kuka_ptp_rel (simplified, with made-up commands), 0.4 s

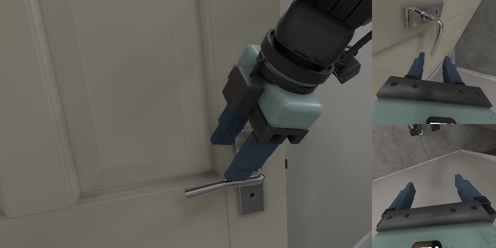R joints -51 22 -4 80 -18 87 48, 293 50 1092, 0 0 -100, 0 100 0, 94. L joints 93 10 -17 89 56 78 -51, -22 659 999, 58 15 -80, -80 27 -53, 44. Torso joints 285. Camera -343 900 1166, 83 -47 -30, -52 -84 -11

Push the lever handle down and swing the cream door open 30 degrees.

END
